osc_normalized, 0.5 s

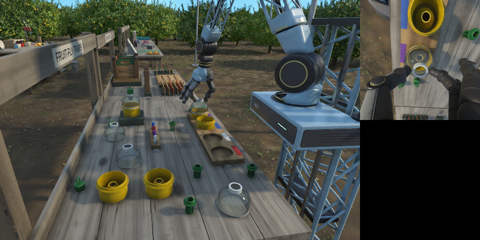R 330 -428 135, 5 -7 -100, 99 17 4, 44, tips 0 -34 175, 30 102 173, 0 33 177, -30 101 173. Base. Camera 570 778 518, -10 -92 -39, -99 10 1

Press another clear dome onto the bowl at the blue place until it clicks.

[0.060, 0.027, 0.163, 0.000, 0.000, 0.000, 0.33, 0.000, 0.000, 0.000, 0.000, 0.095, -0.072, 0.000, 0.000, 0.000, 0.000, 0.088, -0.066, 0.000, 0.000, 0.000]
